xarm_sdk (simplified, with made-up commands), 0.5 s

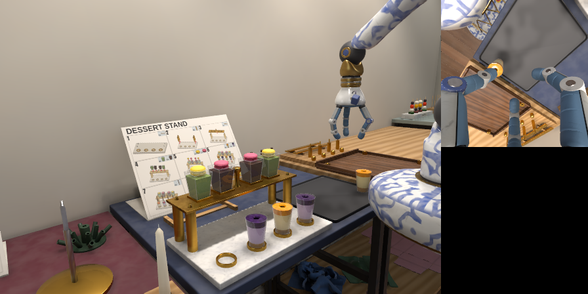R 358 -30 212, -1 1 -100, 99 16 0, 61, tips 0 -39 146, 33 19 146, -34 19 147. Base. Camera -156 869 399, 78 -58 -22, -60 -80 -4
arm.set_servo_cartesian([358.3, -30.4, 211.6, -179.7, -0.7, 99.1])
arm.set_gripper_position(368)
arm.move_thumb(0.0, -38.8, 146.3)
arm.move_index(33.3, 19.3, 146.5)
arm.move_middle(-33.8, 19.3, 146.5)
base.move(0.0, 0.0, 0.0)

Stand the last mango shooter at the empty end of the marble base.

arm.set_servo_cartesian([333.5, -93.9, 123.0, -180.0, -0.2, 99.6])
arm.set_gripper_position(369)
arm.move_thumb(0.0, -38.3, 146.3)
arm.move_index(33.3, 19.5, 146.5)
arm.move_middle(-33.3, 19.7, 146.5)
